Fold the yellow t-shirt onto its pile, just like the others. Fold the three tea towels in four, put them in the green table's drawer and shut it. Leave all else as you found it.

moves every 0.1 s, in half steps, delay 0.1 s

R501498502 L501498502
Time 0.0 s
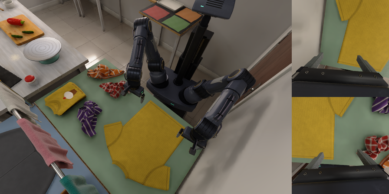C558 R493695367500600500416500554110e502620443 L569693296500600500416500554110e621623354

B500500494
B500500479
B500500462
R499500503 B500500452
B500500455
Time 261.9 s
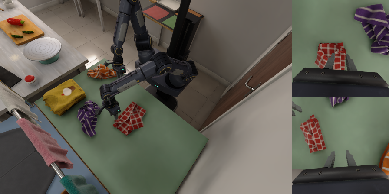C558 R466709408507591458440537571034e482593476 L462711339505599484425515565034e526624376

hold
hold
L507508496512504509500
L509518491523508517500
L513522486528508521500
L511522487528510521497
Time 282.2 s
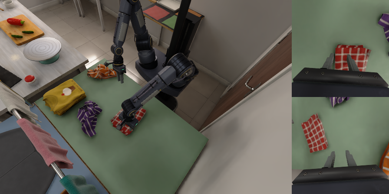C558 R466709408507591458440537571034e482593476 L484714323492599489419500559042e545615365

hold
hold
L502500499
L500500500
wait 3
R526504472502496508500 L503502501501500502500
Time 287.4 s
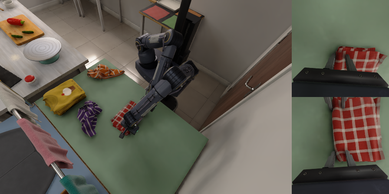C558 R510734357474593473418494558033e545623423 L485735323492600500418493557033e541627356

hold
L501502502500500500490
hold
L502502504500500500509
hold
hold
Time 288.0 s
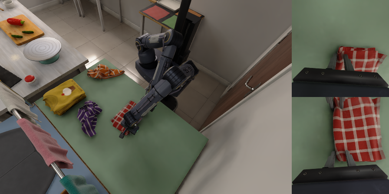C558 R510734357474593473418494558033e545623423 L486735323491600500418493557023e541627356

L499502503
hold
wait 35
R501500502499500498492 L499500503500500500492
hold
hold
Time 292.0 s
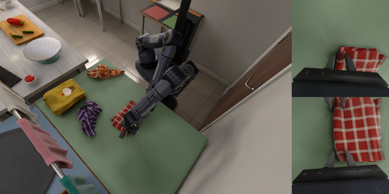C558 R510734356474593473418494558033e545622422 L485735323491600500418493557025e541627356

hold
R499502503500500500497
hold
R499502503500500500494 L502502504500500500492
hold
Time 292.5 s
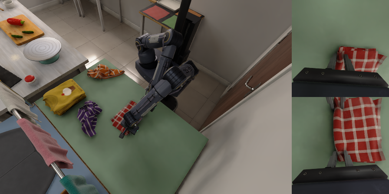C558 R510734356474593472418495557017e545622422 L485735323491600500418493557018e541627356

hold
hold
R500502504500500500491 L501502502499500498491
hold
R499504507
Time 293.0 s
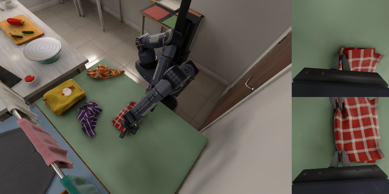C558 R510734356474592471418495557010e545622423 L486734323491600500418493557008e541626357

hold
R499506507502500499495 L500504500500500500500
R499506507502500499495
hold
hold
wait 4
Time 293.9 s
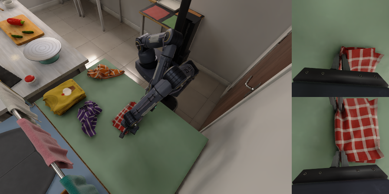C558 R510733356474592471418495557006e545622423 L486734323491600501418493557008e541627356

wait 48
R490478515504498498500 L492472507500496500500
R479448525504494498500 L485440515500494500500
R471428530502490499500 L479420520498492501495
R467424532500488500500 L480422522497488499500
R461428533500486500500 L481426519499484498500
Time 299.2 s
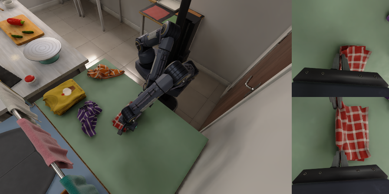C558 R504721361476593471415495552004e538611430 L482721326491600500415493552004e543620362

R456430535500482500490 L479430520500480500500
R454434536501480502500 L480434522500480500500
R452436537501478502500 L480436522500478500500
R448440539500476500500 L481440524500476500500
R448450538500474500500 L483450523500474500500
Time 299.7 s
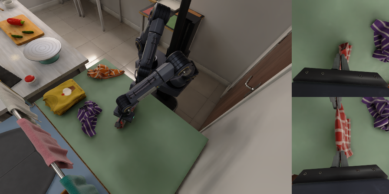C558 R492704370482593467407495536003e521597445 L477704331492600498407493535004e543613369

R445462537500472500500 L485460522500470500500
R444474535500470500500 L487472523500468500500
R441480534500468500500 L488480525500468500500
R438482533501466502500 L487482526500466500500
R439482531501466502500 L487484526500466500500
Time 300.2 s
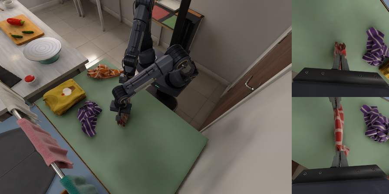C558 R477697378492593463401495509003e499592457 L473697337493600496401493508004e541610376

R441482530500466500500 L487484527500466500500
R438482529500466500500 L488482529500466500500
R438482529500464500500 L488482532500466500500
R441484525501466502500e459508517 L488484532500466500500
R442486523501466502500e466508509 L489486533500466500500
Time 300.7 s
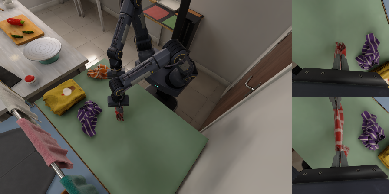C558 R461693385503593462402495479003e484593466 L469693344494600495403493479004e539609382

R442488520501466502500e466510505 L489488533498466501500
R441492521500466500500e464514501 L488492536498466501500
R441498521499466503500e465514494 L486498537498466501500
R442504520499466503500 L485502540499466503500
R444506519499466503500 L486506542499466503500
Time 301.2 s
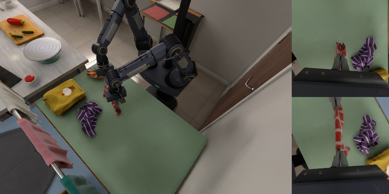C558 R446692390513593465413493451003e475596466 L465692354495600492413492451004e536608390

R442508520499466503500 L485508544499466503500
R446508518497466504500 L485510544498468501500
R452512517497468504500 L487512543497470504500
R468524520495474507500 L496526543494474506500
R486538524492480511500 L507538542491480509500
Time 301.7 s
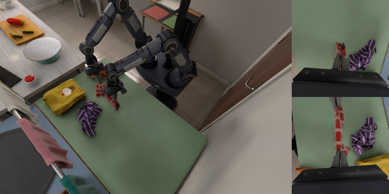C558 R432696394520592467430490429003e466601464 L461696365495599488430488429004e532608399

R505552529487488514500 L518552542486488512500
R516562534485492515500 L527560542484492516500
R528568539484496516500 L533566544484496516500
R533564539482498517500 L535564540484496516500
R538564541482498517500 L540564540483498514500
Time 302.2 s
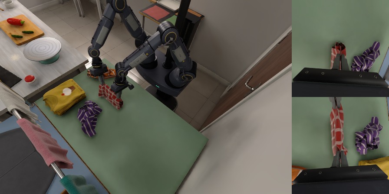C558 R436711403511589456437472427003e463602471 L467711376484595475438471427004e533606413

R539562543484500516500 L541562542483500514500
R534550538487500514500 L536550537486500512500
R530542534488500511500e462528548 L532542533488500511500
R525536530490500510500e456538558 L527536529490500510500
R527536529491500509500e446556577 L526536527489500508500
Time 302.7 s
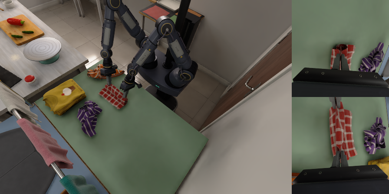C558 R445725412502584445441457432003e454609483 L475724385474590464442456432004e532610432

R525532530493498508500e443570592 L526530527490500507500
R524530528491498509500e449580594 L526530527490500507500
R520524524491500509500e460574581 L524526523493500508500
R512514514e479548550 L517518514494500506500
R505502504496500502500e494518519
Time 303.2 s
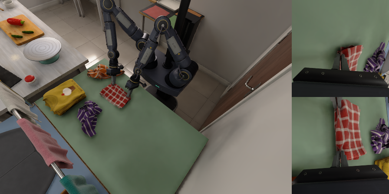C558 R450732418497580440444449435003e443625503 L480731391468585457445447435004e531617448

hold
hold
hold
R504500503500500500510 L504498503500500500510
R505500504501500502519 L506498503500500500518
R506498506 L507498505
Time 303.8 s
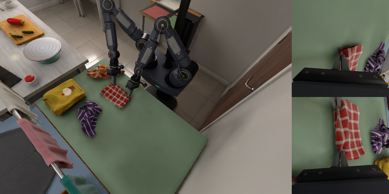C558 R450732418497580440444448435003e443626504 L481732391469585457445447435004e531618448

R507494508500502500525e509488500 L509496504500500500525
R508474514501504497500 L515476508501504497500
R508452523506508494500 L525456509503510494500
R506440524511516492500 L527446504505518488500
R504442516514522488503 L525448491508524485500
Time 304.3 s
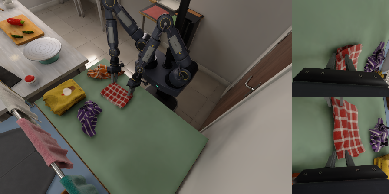C558 R451726422496581442441452436028e455612501 L485726393470586460440450437029e538609444

R498448508513524486500 L518454483508524482500
R496450505512522489500e585438456 L516460480508522485500e535452406
R494458506510522490500e567460477 L514464479504524486500
R491464509510526490500 L513466474501528490500
R488470507508528489500 L512472471497530495500
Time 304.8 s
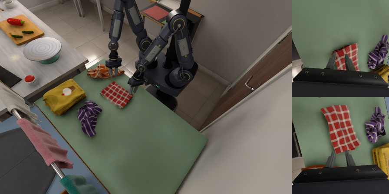C558 R450714424494588452424465445031e475597491 L489715388474592471422462450029e548598422

R484476509506532490500 L510476467496532497500
R482484510504532491500 L510480467496532500500
R481486510505532493500 L509480466496532500500
R482488510507532492500 L509482466496532500500
R482486510507532492500 L510482465496532500500
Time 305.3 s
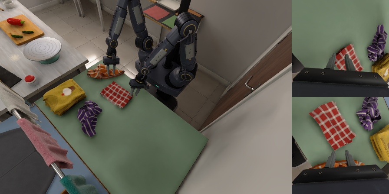C558 R445709427489591459409474467031e480595492 L491710380468592476410463476029e556594407

R481486508505530493503 L510482465496532500500
R482486510504530491500 L509482466495534498500
R482486510504532491500 L509482466495534498500
R482486510505532493500 L510484467496532500500
R482486510505532493500 L511482467496532500500
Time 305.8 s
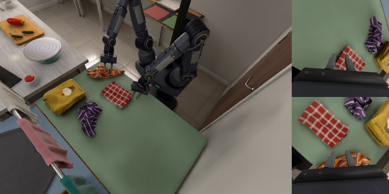C558 R440705429486593467402483492034e481595492 L493705371463591482407463505029e566594392

R482486510507530492500 L510482467496532500500
R482486510506530490500 L509480466496534500500
R482486510504532491500 L509482466496534500500
R482488510505532493500 L510482467496532500500
R482486510505532493500 L510482467493534499500
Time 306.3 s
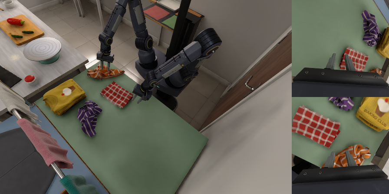C558 R435702431486596475402490519034e481595491 L495701362459591490413464533029e577596381

R482486510505530493500 L511482467493534499500
R483486511505530493500 L510482467496534500500
R483486511507530492500 L510482467496534500500
R482486510506532490500 L510482465495534498500
R486490508503524494500 L508486473496526500500
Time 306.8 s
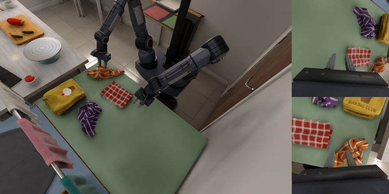C558 R430699434487598485411495544034e479595489 L497697353457590498426466559029e583598374

R494494506501512497500
L502498499500504500500
hold
hold
hold
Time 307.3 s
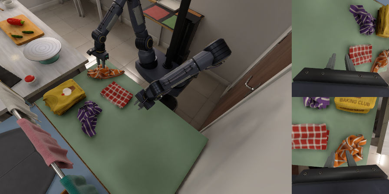C558 R428698434488598486414497552034e479595489 L498695350458591501432467565029e584599373

hold
R504500498 L504500500
hold
L503500501
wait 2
R519508510503514496503
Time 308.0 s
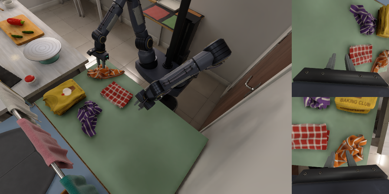C558 R428698434488598486414497552034e479595488 L498696350458591501432467565029e584599373

R536520521503526494504
R547526527503532494500
R544524526503532494500
R544524526505534493500
R546526525505534493503
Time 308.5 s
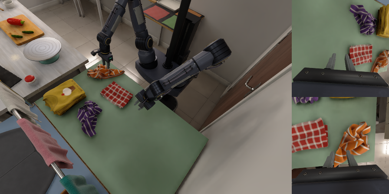C558 R438704440491599492431499572038e481594490 L498696350458591501432467565029e584599373

R546526525505532493500
R544526526502532492500
R544524526502532492500
R544524526505532493503
R545524524505532493500
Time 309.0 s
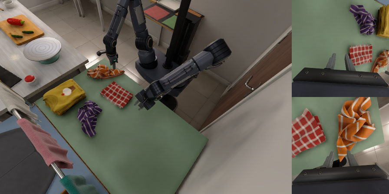C558 R449711446496600498454500589044e481594491 L498696350458591501432467565029e584599373

R542524523503530494500
R529516516502520495500
hold
hold
hold
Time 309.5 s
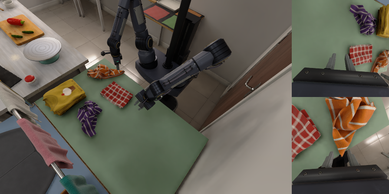C558 R455714449500600500467500595044e481594490 L498696350458591501432467565029e584599373

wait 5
R510514506
R517530511500498500500
R522538515500496500500
R521538514500496500497
R521538514
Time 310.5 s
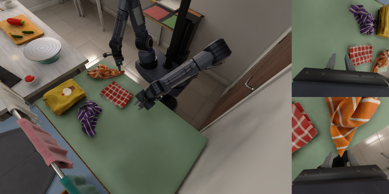C558 R458721451500600500466500594044e478595485 L498696350458591501432467565029e584599373

R519538515500498500497
R515540510498498501497
R510540506
R506544503
R504540503
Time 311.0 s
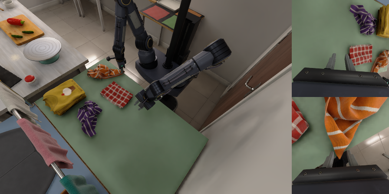C558 R462732453500600500464500593041e470598472 L498696350458591501432467565029e584599373

R501524502
R501508502
R500502500500500500492
hold
hold
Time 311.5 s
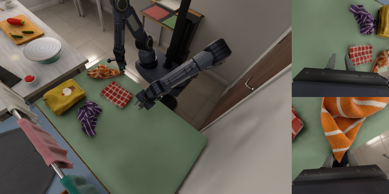C558 R462735453500600499464501593041e468600468 L498696350458591501432467565029e584599373

R501502502
hold
hold
hold
R501502502501500502492
hold
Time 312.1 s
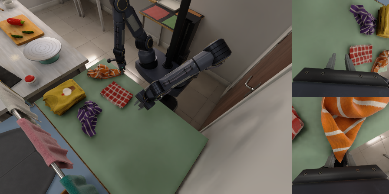C558 R462735453500600499464501593027e468600467 L498696350458591501432467565029e584599373

hold
R501502502502500499500
R501502502502500499492
hold
R502502504500500500497
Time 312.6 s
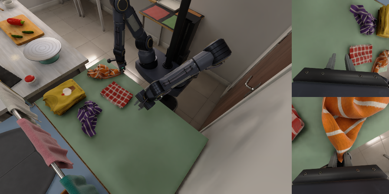C558 R462735453499600500464500593018e468600467 L498696350458591501432467565029e584599373

hold
hold
hold
hold
R502502504502500499495
hold
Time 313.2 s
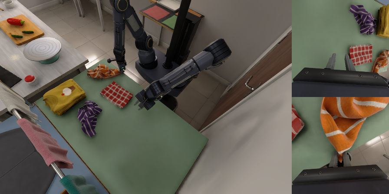C558 R462735453499600500464500593012e468600467 L498696350458591501432467565029e584599373

hold
hold
R501502502500500500494
R501502502500500500494
hold
hold
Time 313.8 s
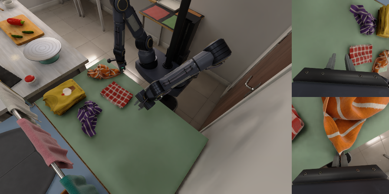C558 R462735453500600500464500593003e468600467 L498696350458591501432467565029e584599373

hold
hold
hold
hold
hold
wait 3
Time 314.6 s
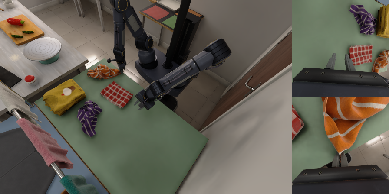C558 R462735453500600500464500593003e468600467 L498696350458591501432467565029e584599373

hold
hold
hold
hold
R501502502
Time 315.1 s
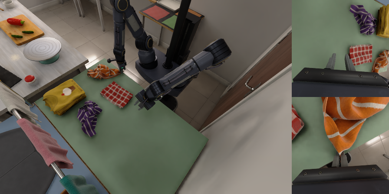C558 R462735453500600500464500593003e468600467 L498696350458591501432467565029e584599373

hold
hold
hold
hold
hold
hold
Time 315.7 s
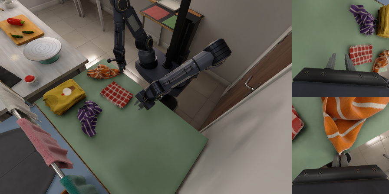C558 R462735453500600500464500593003e468600467 L498696350458591501432467565029e584599373

hold
hold
hold
hold
hold
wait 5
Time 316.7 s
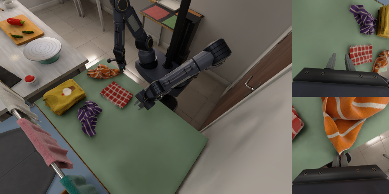C558 R462735453500600500464500593003e468600467 L498696350458591501432467565029e584599373

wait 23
R486462499499496503500
R471422493497490506500
R460400490494488510500
R458400489492486511500
R450404484492482514500
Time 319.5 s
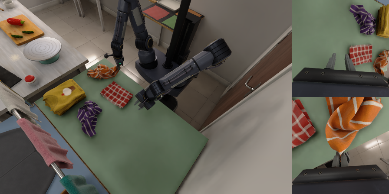C558 R455718452494600496457501590003e481594491 L498696351458591501432467565029e584599373

R442404481488478516500
R441410480486478517500
R439410481484478518500
R441408480485476519500
R444410480485478519500
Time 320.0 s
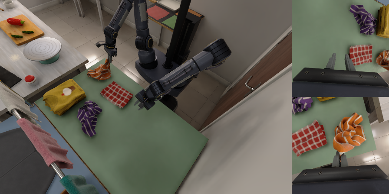C558 R439695446482597482440504580003e492596508 L498696350458591501432467565029e584599373

R445406478485478519500
R453406476483480518500e511514537
R462402473481480519500
R469396472479482520500
R474394469477484521500
